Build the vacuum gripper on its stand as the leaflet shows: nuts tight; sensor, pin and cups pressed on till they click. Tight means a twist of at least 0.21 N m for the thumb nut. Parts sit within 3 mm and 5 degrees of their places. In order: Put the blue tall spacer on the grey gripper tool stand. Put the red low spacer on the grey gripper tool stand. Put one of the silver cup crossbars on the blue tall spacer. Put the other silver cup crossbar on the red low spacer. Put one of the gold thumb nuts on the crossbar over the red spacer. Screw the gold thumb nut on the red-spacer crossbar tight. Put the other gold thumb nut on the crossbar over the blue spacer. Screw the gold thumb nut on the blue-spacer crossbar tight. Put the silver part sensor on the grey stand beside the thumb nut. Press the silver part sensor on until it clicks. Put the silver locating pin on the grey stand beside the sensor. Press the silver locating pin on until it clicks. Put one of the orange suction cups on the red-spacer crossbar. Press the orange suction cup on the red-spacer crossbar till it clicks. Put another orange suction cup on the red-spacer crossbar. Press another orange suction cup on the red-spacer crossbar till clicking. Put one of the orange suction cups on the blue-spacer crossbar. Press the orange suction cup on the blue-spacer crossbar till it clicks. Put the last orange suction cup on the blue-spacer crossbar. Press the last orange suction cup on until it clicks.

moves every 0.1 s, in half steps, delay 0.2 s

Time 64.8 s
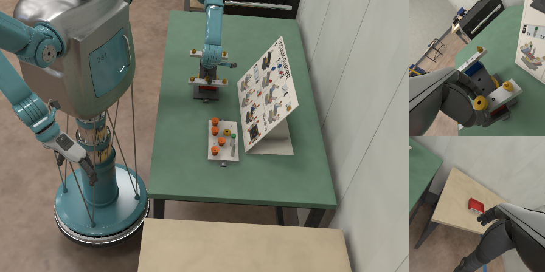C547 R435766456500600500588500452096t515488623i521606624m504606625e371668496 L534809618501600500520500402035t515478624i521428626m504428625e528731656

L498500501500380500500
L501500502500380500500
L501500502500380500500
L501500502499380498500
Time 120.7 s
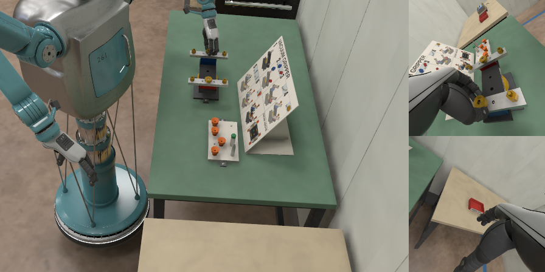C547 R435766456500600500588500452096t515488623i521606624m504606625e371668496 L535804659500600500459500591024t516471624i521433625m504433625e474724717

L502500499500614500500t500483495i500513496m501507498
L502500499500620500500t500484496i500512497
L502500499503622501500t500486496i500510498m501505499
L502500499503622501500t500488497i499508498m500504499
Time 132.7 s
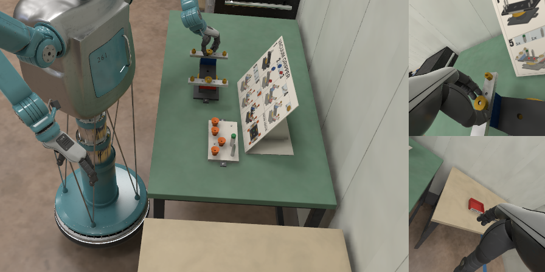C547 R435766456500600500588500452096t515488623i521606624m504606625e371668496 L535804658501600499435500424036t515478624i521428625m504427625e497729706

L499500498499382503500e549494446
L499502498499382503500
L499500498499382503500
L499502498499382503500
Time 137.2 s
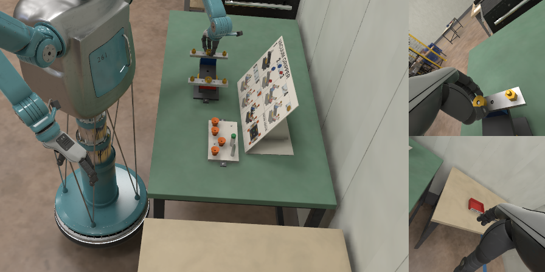C547 R435766456500600500588500452096t515488623i521606624m504606625e371668496 L536805658500600500529500404021t517470624i522435625m504434624e512730691

L496500500500620500500t499475490
L494500501500618500500
L495500503500618500500
L495500503500610500500e382496567
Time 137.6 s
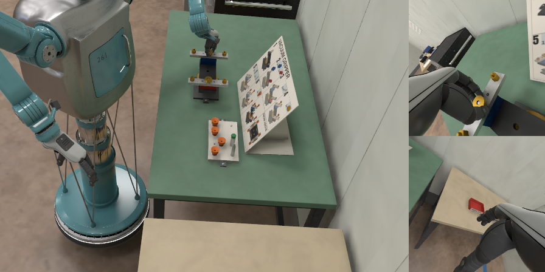C547 R435766456500600500588500452096t515488623i521606624m504606625e371668496 L535805658500600500455500411021t517470624i522435625m504434624e503730701

L498498504501572497500
hold
L499498503500506500500
hold
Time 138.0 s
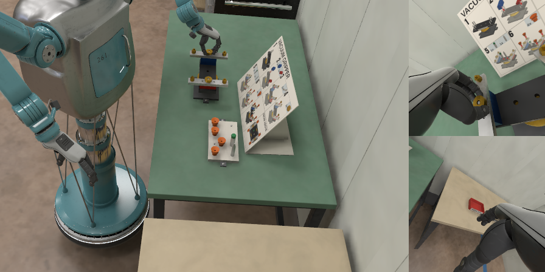C547 R435766456500600500588500452096t515488623i521606624m504606625e371668496 L535805658500600500404500472021t518470623i522435625m504434624e484729714

Lt496475490
L499498503500506500500
L499500503500530500500
L499498503500552500500
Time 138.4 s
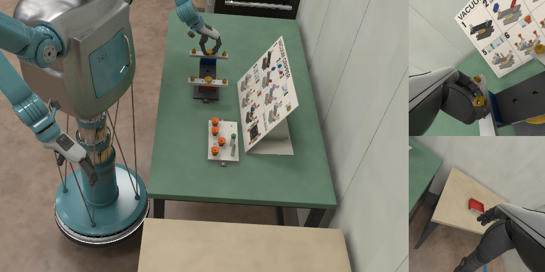C547 R435766456500600500588500452096t515488623i521606624m504606625e371668496 L535805658500600500403500474021t518470623i522435625m504434624e483729714

L499498503499542498500
Lt495475490
hold
hold
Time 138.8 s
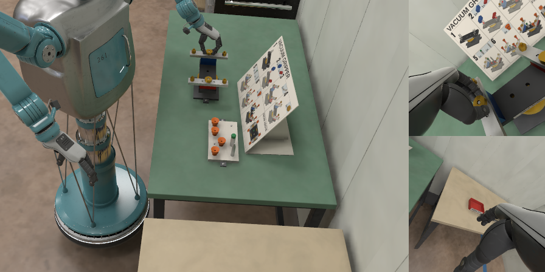C547 R435766456500600500588500452096t515488623i521606624m504606625e371668496 L535805658500600500400500499021t518470623i522434625m504434624e476728717

L500500500500530500500
L498500501501554502500t494475490m501507498e465488511
L499498503500544500500
hold
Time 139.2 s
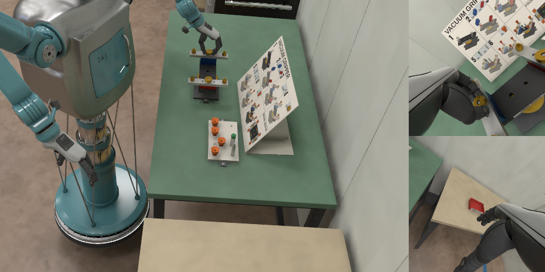C547 R435766456500600500588500452096t515488623i521606624m504606625e371668496 L535805658500600500400500502021t518470623i522435625m504435624e474727717

hold
Lt493475490
Lt497481494i499514496m501505499
Lt498493498i500505499m500502499
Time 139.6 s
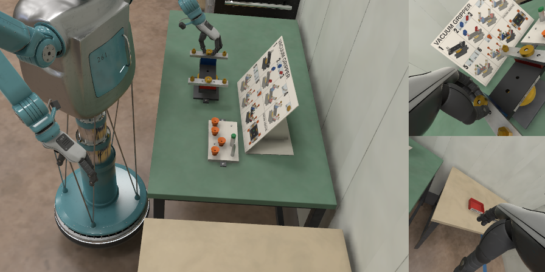C547 R435766456500600500588500452096t515488623i521606624m504606625e371668496 L535805658500600500403500525021t518470623i522434625m504435624e471726718

Lt500501500i500499500m500499500
Lt499501500i500499500
Lt499502500i500499500m500498500
Lt499502500i500498500m500497500
Lt499503500i500496500m500496500
hold
Lt499504500i500499500
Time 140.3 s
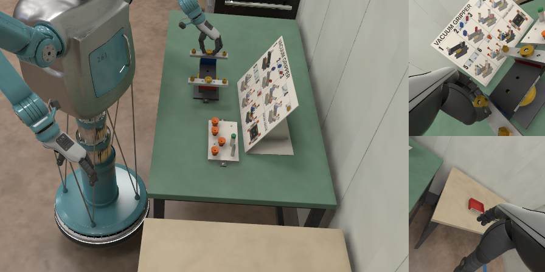C547 R435766456500600500588500452096t515488623i521606624m504606625e371668496 L535805658500600500403500526026t519473624i522432625m504433625e471726718

Lt498503500
Lt497502500
hold
hold
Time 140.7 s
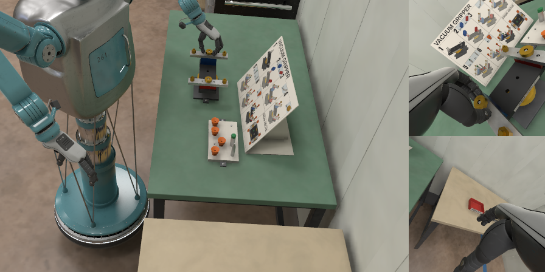C547 R435766456500600500588500452096t515488623i521606624m504606625e371668496 L535805658500600500403500526032t518476624i522428625m504429625e471726718

Lm500499500
L501496497
L502476487500502500500
L506458471500506500500
L512458442500510500500
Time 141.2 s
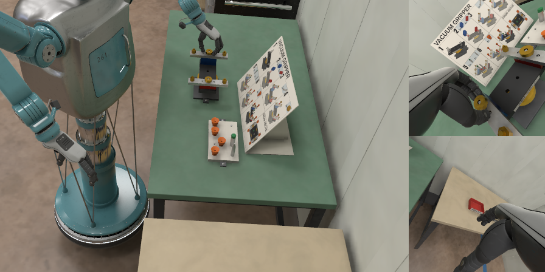C547 R435766456500600500588500452096t515488623i521606624m504606625e371668496 L535804658500600500403500526034t515477624i522429625m504429625e471726718

L520468412500514500500
L524480395500518500500
L525490393500518500500
L525498393500518500500
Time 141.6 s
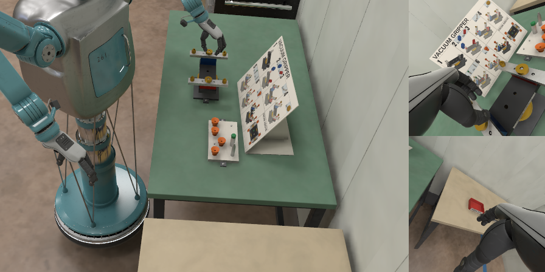C547 R435766456500600500588500452096t515488623i521606624m504606625e371668496 L537797647500600500405500533034t515477624i522429625m504428625e479726716

L522502392500518500500
L522506392500518500500
L522510392500518500500
L525512393499518498500e575504414
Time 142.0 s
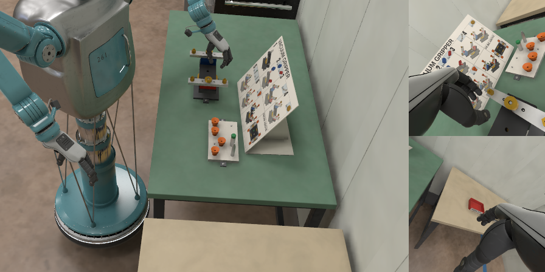C547 R435766456500600500588500452096t515488623i521606624m504606625e371668496 L542796624500600500411500545034t515477624i522429625m504428625e501729703

L525514393499518498500
L523516394499518498500
L522518395499518498500
L523522396499518498500
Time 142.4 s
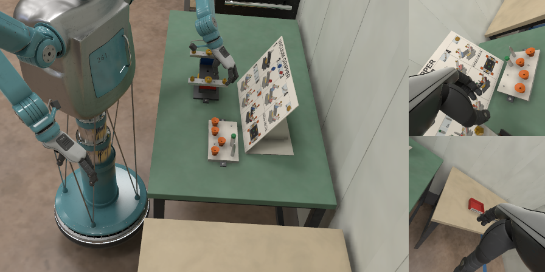C547 R435766456500600500588500452096t515488623i521606624m504606625e371668496 L547798604500600500416500555034t515477624i522429625m504428625e517730685

L523528396498518501500
L523532396498518501500
L524536398499518498500
L522544404499516498500
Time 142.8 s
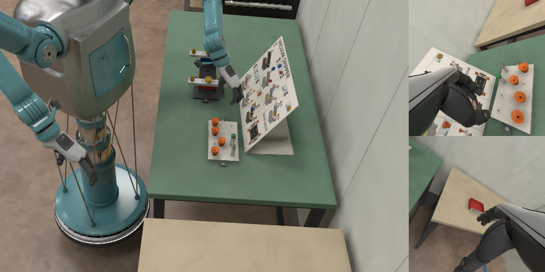C547 R435766456500600500588500452096t515488623i521606624m504606625e371668496 L552803579500600500426499567034t515477624i522429625m504428625e526733665

L520552412499514498500
L515558438499510498500
L510556469499506498500
L504538491
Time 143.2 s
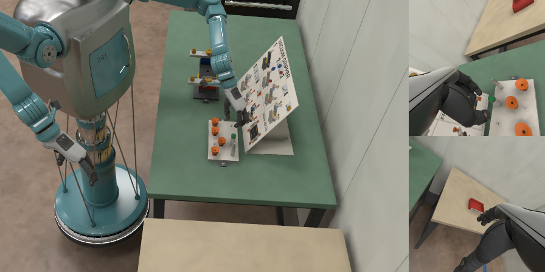C547 R435766456500600500588500452096t515488623i521606624m504606625e371668496 L556812558500600501434499575034t515477624i522429625m504428625e528739644

hold
hold
hold
hold
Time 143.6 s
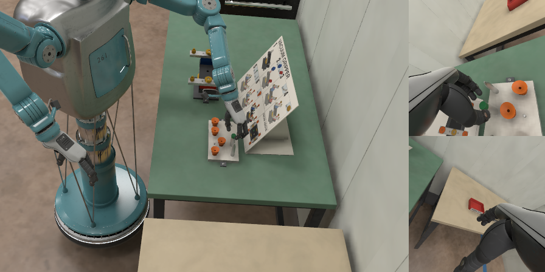C547 R435766456500600500588500452096t515488623i521606624m504606625e371668496 L557820553500600500436500577034t515477624i522429625m504428625e526743638

L501514502t500499500i499503500m501502500
L501526502t500493500i499508500m501508500
L501530502t500495501i500506500m500506501
L500522500t500493499i500504499m500501500
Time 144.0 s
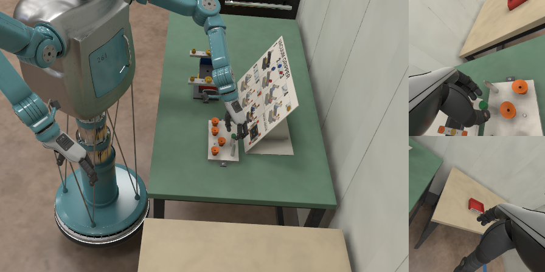C547 R435766456500600500588500452096t515488623i521606624m504606625e371668496 L558821554500600500436500577032t515477624i521430625m504429625e526744638

L502512499t500501500i500502500m500501500
Lt500497500i500504500m500505500
Lm500505500
Lm500505500
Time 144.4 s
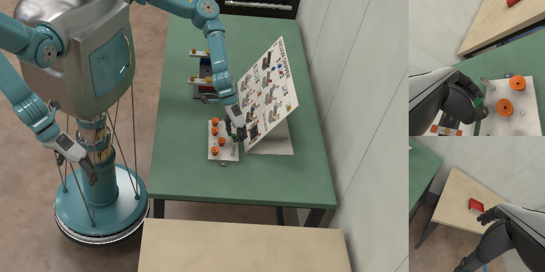C547 R435766456500600500588500452096t515488623i521606624m504606625e371669496 L558825554500600500436500577022t516471624i521436625m504434625e525747637

Lt500498500m500501500
L500496500t500490497i500507498m500504499
L500480500t501482494i499513496m500506497
L499458503t501487496i499509497m500505498
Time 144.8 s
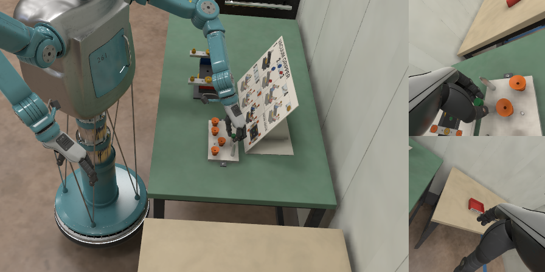C547 R435766456500600500588500452096t515488623i521606624m504606625e371668496 L558825554500600500436500577015t516469624i521439625m504439625e525747637

L496438516t501490497
L491426536i500507498
L484428560m500503499
L479436579e501452590
